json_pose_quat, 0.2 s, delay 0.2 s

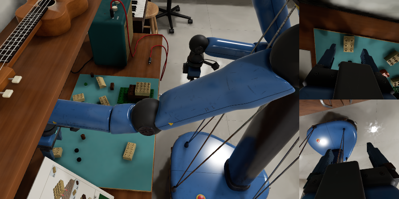R 191 -216 741, 0 0 -100, 0 -100 0, 94. L 699 168 761, 13 0 -99, -1 -100 0, 70. Base. Camera 331 558 1510, 4 -65 -76, -100 -8 1
{"right": {"position": [0.191, -0.216, 0.741], "rotation": [0.000, 1.000, 0.000, 0.000], "gripper": 0.094}, "left": {"position": [0.699, 0.168, 0.761], "rotation": [0.001, 0.998, -0.003, 0.063], "gripper": 0.070}, "base": [0.000, 0.000, 0.000]}

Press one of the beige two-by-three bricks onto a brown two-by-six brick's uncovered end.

{"left": {"position": [0.703, 0.170, 0.761], "rotation": [0.000, 0.998, -0.003, 0.069]}}
